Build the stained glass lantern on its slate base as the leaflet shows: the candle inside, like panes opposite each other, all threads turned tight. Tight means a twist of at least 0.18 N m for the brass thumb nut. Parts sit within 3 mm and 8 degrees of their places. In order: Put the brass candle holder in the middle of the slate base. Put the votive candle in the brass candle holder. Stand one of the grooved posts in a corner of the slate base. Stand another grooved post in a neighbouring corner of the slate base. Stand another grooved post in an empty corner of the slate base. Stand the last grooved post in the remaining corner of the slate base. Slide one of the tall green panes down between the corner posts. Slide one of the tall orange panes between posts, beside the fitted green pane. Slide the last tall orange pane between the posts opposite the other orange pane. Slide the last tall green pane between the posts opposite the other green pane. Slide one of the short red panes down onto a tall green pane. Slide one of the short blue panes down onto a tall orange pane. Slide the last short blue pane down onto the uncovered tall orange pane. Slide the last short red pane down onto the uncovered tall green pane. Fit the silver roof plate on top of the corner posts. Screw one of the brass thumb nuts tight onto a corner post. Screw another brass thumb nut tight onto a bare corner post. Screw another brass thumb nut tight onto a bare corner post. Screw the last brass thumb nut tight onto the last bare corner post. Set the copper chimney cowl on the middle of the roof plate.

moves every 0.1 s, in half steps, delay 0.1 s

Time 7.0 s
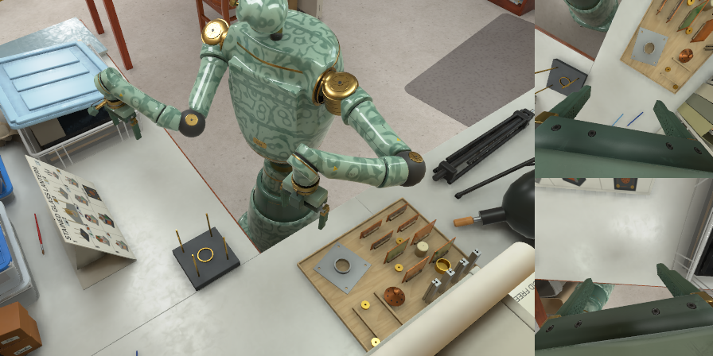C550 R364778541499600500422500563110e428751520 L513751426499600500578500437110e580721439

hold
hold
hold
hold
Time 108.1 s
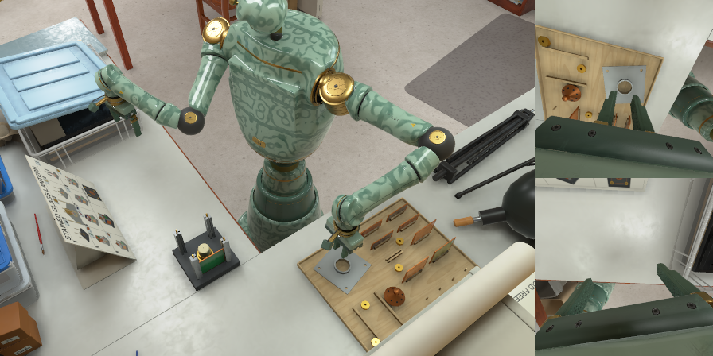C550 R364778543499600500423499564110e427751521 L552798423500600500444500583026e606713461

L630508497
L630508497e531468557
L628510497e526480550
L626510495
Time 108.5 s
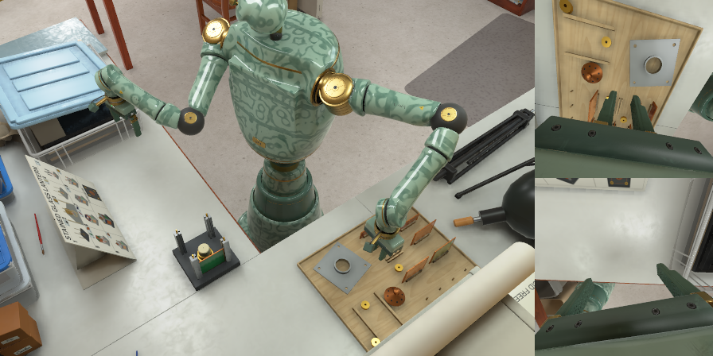C550 R364778543499600500423499564110e427751521 L579800422499600500444500583026e614706473

L625510496
L610514499
L583516498
L548522499
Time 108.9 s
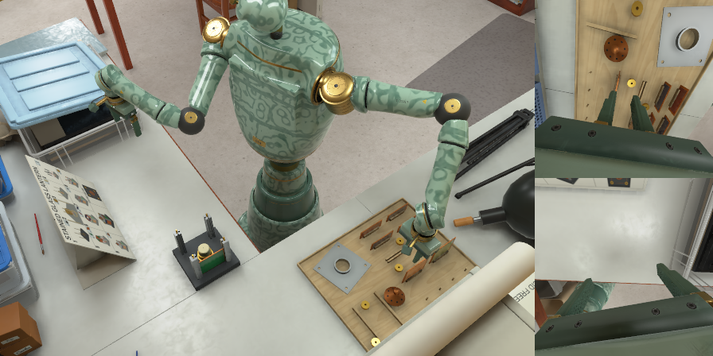C550 R364778543499600500423499564110e427751521 L603803422499600500444499583026e616704478

L517524501
L503518501
L500510500
L498504501
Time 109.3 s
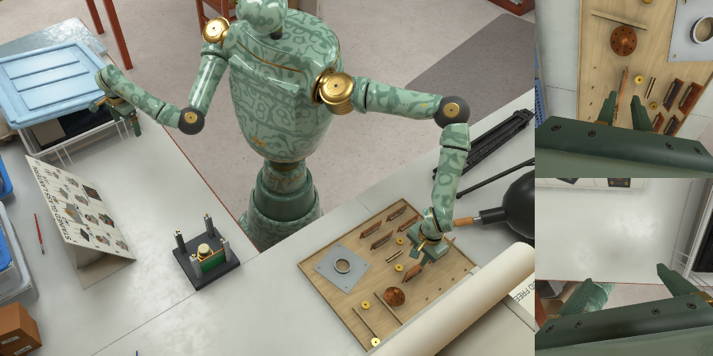C550 R364778543499600500423499564110e427751521 L605807421499600500444500583026e615706476

L498502501
hold
L500500500
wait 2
L500514500
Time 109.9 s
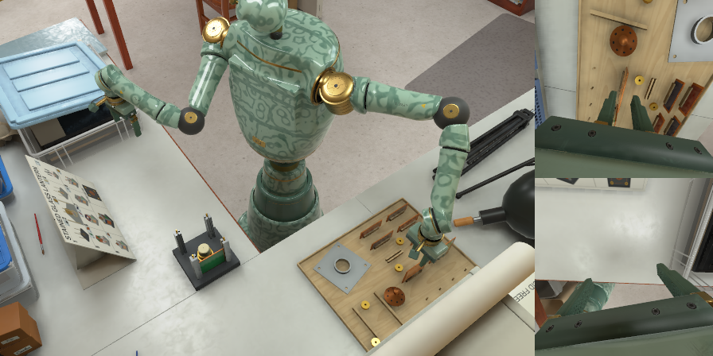C550 R364778543499600500423499564110e427751521 L605808421500600500444500583026e615706476

L500530500
L502546499
L502554499e490528478
L501548502
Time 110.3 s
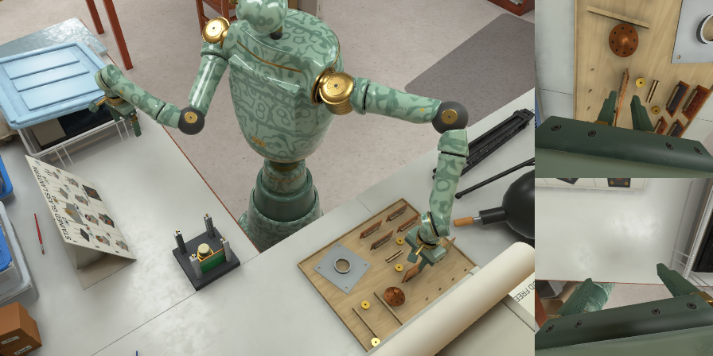C550 R364778543499600500423499564110e427751521 L605816421499600500444499583026e613711471

L499532503
L501514502
L500504500
hold
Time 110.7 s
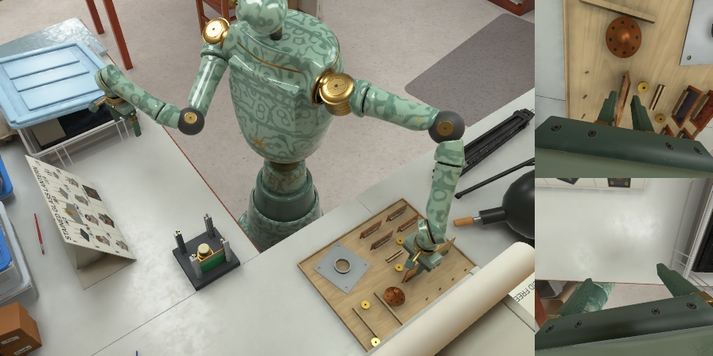C550 R364777543499600500423499564110e427751521 L605822421499600500444500583026e612713469

hold
L500498500500500500474
hold
L501500502
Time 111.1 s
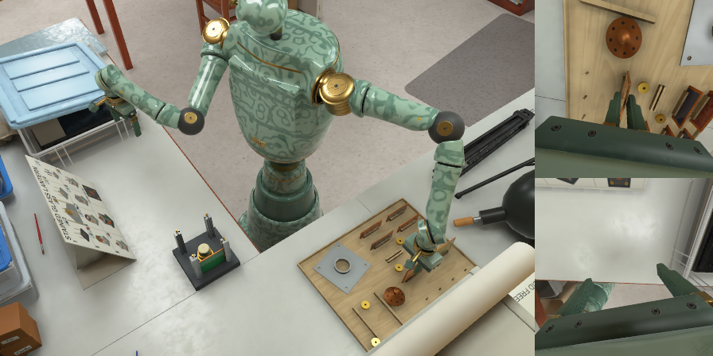C550 R364778543499600500423499564110e427751521 L605822421499600500444500583002e612713469

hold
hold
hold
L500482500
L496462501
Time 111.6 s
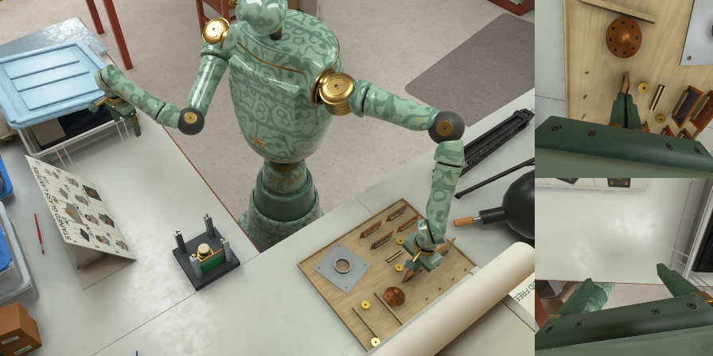C550 R364778543499600500423499564110e427751521 L605821421500600500444500583002e612712470

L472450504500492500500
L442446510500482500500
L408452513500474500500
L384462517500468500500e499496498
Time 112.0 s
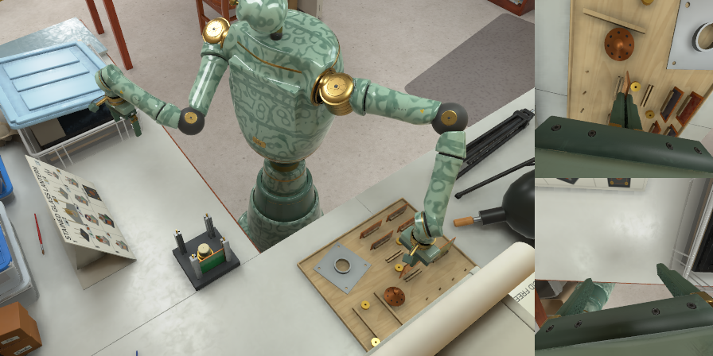C550 R364777543499600500423499564110e427751521 L596811423500600500437500577002e614707474

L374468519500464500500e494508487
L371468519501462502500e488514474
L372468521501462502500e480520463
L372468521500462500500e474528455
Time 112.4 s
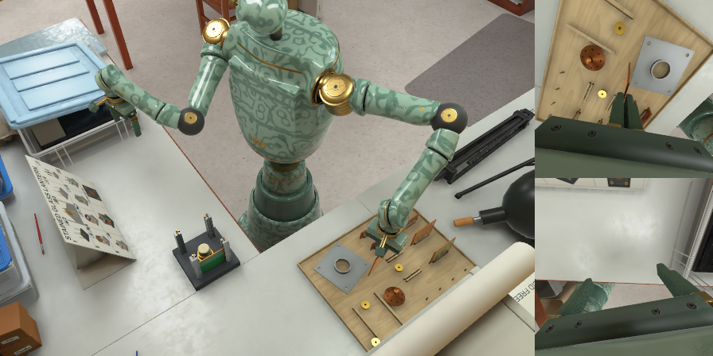C550 R364777543499600500423499564110e427751521 L569803427500600500418500558000e612710469

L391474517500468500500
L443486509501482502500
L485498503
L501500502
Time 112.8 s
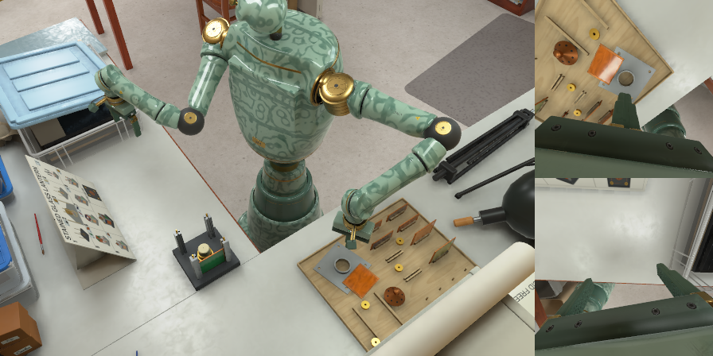C550 R364778543499600500423499564110e427751521 L552799430500600500409500542000e608713463

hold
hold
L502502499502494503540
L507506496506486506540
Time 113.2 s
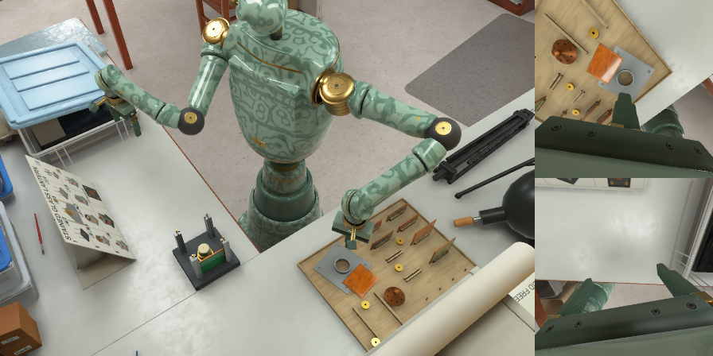C550 R364778543499600500423499564110e427751521 L552799430499600500409499541000e608713464

L510512493510478508540
L512516489511474509540
L514518488512470511540
L514518488515468512525
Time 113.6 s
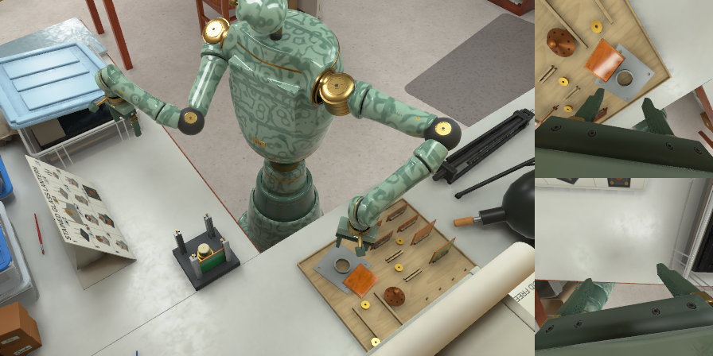C550 R364778543499600500423499564110e427751521 L554802428492599507404491525092e608713464

L515518490517468511500
L514518488518470509500
L512518489518470509500
L512518489519470507500
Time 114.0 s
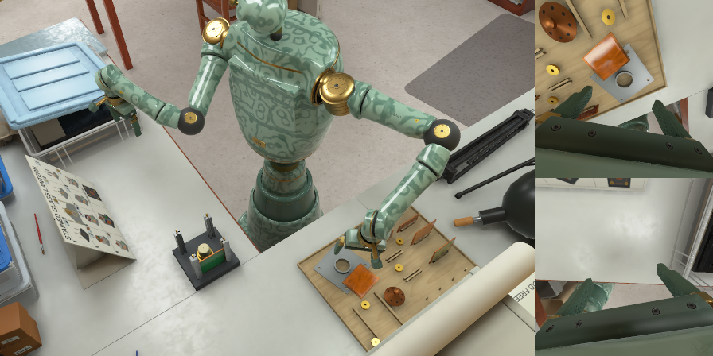C550 R364777543499600500423499564110e427751521 L557806425482597517402481500105e607715462

L515518490519470507500
L515518490521470506500
L516516487521470506500
L514516488522470504500
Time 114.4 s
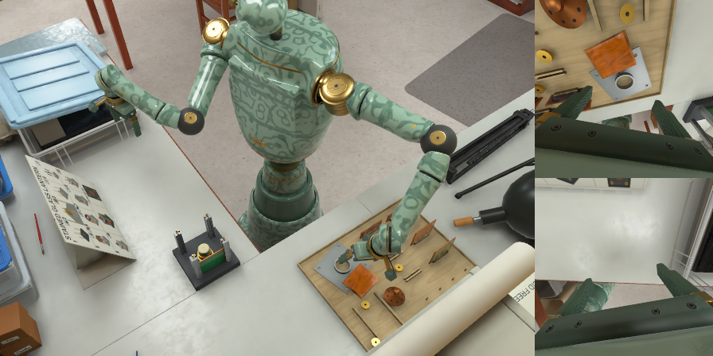C550 R364777543499600500423499564110e427751521 L559810423472592527406479475105e604717458

L514518488522472504500
L514518488522472504500
L515516490523472502500
L515516490524474501500
